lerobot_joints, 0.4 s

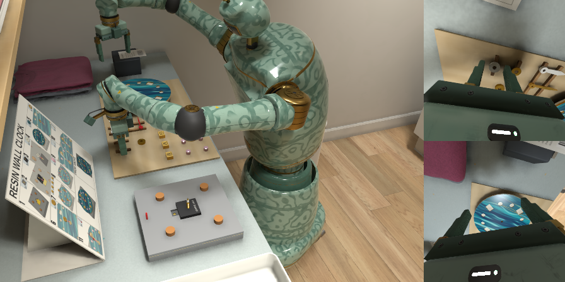R joints 146 55 -112 83 -114 123 -133, 584 -382 160, 1 1 -100, -90 -43 -1, 110. L joints 118 12 -94 70 133 -110 94, 629 49 29, -1 1 -100, 0 -100 -1, 42. Torso joints 126. Base. Camera 668 1103 820, -25 -76 -60, -95 31 1
{"right_j1.pos": 146.4, "right_j2.pos": 54.9, "right_j3.pos": -112.4, "right_j4.pos": 83.0, "right_j5.pos": -114.0, "right_j6.pos": 123.4, "right_j7.pos": -132.8, "right_grip.pos": 100, "left_j1.pos": 117.5, "left_j2.pos": 11.8, "left_j3.pos": -94.3, "left_j4.pos": 70.3, "left_j5.pos": 133.2, "left_j6.pos": -110.1, "left_j7.pos": 94.1, "left_grip.pos": 38, "t1.pos": 125.6, "forward.pos": 0.0, "left.pos": 0.0, "turn_left.pos": 0.0}

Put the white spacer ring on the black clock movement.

{"right_j1.pos": 146.4, "right_j2.pos": 54.9, "right_j3.pos": -112.4, "right_j4.pos": 83.0, "right_j5.pos": -114.0, "right_j6.pos": 123.4, "right_j7.pos": -132.8, "right_grip.pos": 100, "left_j1.pos": 117.6, "left_j2.pos": 11.8, "left_j3.pos": -94.4, "left_j4.pos": 70.7, "left_j5.pos": 132.9, "left_j6.pos": -109.9, "left_j7.pos": 94.4, "left_grip.pos": 5, "t1.pos": 125.6, "forward.pos": 0.2, "left.pos": -0.2, "turn_left.pos": 0.0}
